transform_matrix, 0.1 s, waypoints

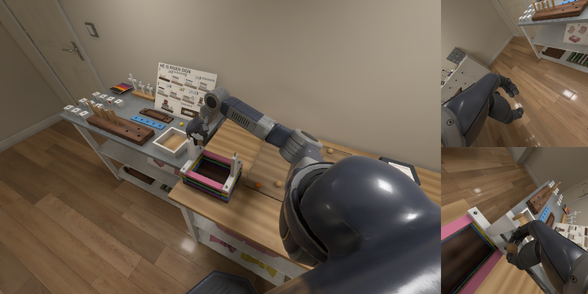R 576 -262 146, -4 -17 -98, 72 68 -14, 22, tips 15 28 124, 24 64 126, 6 65 125, -10 42 56, -22 42 51. L 386 411 250, 0 0 -100, -99 -17 0, 32, tips 15 -23 124, 23 -70 125, 7 -70 125, -10 -40 66, -22 -39 59. Base. Head -34 46. Camera 100 -44 651, 57 -39 -72, -56 -83 0
right matrix: -0.694 0.719 -0.036 0.576 0.713 0.680 -0.171 -0.262 -0.098 -0.145 -0.985 0.146; gripper: 0.022; thumb: 0.015 0.028 0.124; index: 0.024 0.064 0.126; middle: 0.006 0.065 0.125; ring: -0.010 0.042 0.056; little: -0.022 0.042 0.051
left matrix: 0.171 -0.985 0.001 0.386 -0.985 -0.171 -0.001 0.411 0.001 -0.001 -1.000 0.250; gripper: 0.032; thumb: 0.015 -0.023 0.124; index: 0.023 -0.070 0.125; middle: 0.007 -0.070 0.125; ring: -0.010 -0.040 0.066; little: -0.022 -0.039 0.059
base: 0.000 0.000 0.000
head: -0.600 0.804

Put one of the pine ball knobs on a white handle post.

right matrix: -0.696 0.718 -0.032 0.577 0.712 0.682 -0.168 -0.259 -0.099 -0.139 -0.985 0.140; gripper: 0.007; thumb: 0.017 0.045 0.120; index: 0.023 0.055 0.123; middle: 0.006 0.057 0.122
left matrix: 0.171 -0.985 0.004 0.386 -0.985 -0.171 -0.001 0.410 0.001 -0.003 -1.000 0.251; thumb: 0.015 -0.022 0.124; middle: 0.006 -0.071 0.125; ring: -0.010 -0.041 0.065; little: -0.021 -0.039 0.058
head: -0.590 0.801
